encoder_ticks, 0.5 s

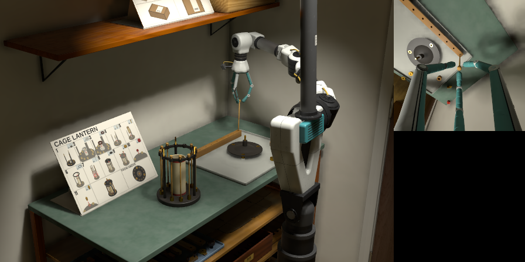R joints 113 52 -112 37 -78 95 -119, 644 -565 198, 0 0 -100, 20 -98 0, 24, tips 0 -18 200, 16 9 200, -16 9 200. Torso joints 299. Base. Camera -777 1592 1108, 57 -73 -38, -79 -61 0
3334,2644,778,2466,1160,3127,697,24,0,-18,200,16,9,200,-16,9,200,299,0,0,2048

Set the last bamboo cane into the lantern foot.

3335,2645,778,2471,1158,3126,700,11,0,-12,200,10,6,200,-10,5,200,299,0,0,2048
